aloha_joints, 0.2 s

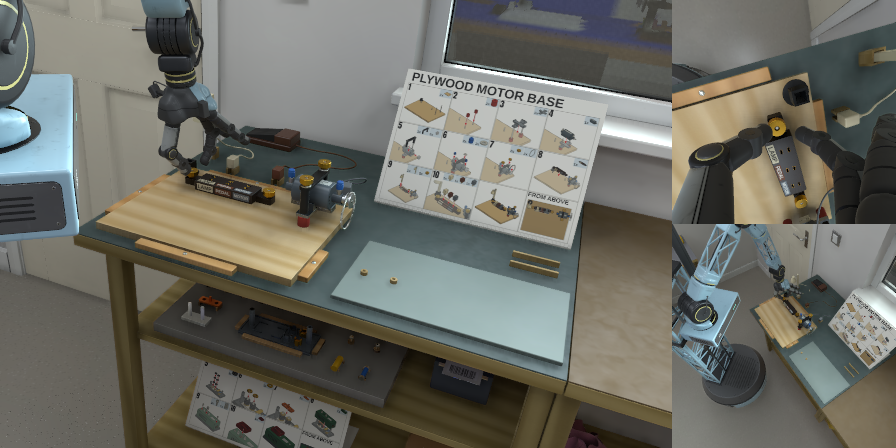R joints -62 44 -4 119 -8 9 36, 388 497 59, 14 8 -99, 84 51 16, 29, tips 0 -27 175, 30 119 162, 0 25 178, -30 120 161. Torso joints 599. Base. Camera 206 -774 615, 33 81 -48, 94 -33 8
[-1.087, 0.771, -0.077, 2.070, -0.140, 0.162, 0.627, 0.19, 0.000, -0.027, 0.175, 0.030, 0.119, 0.162, 0.000, 0.025, 0.178, -0.030, 0.120, 0.161, 0.599, 0.000, 0.000, 0.000]

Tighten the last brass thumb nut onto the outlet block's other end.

[-1.103, 0.786, -0.077, 2.038, -0.132, 0.180, 0.639, 0.22, 0.000, -0.032, 0.177, 0.030, 0.123, 0.159, 0.000, 0.025, 0.178, -0.030, 0.121, 0.160, 0.599, 0.000, 0.000, 0.000]
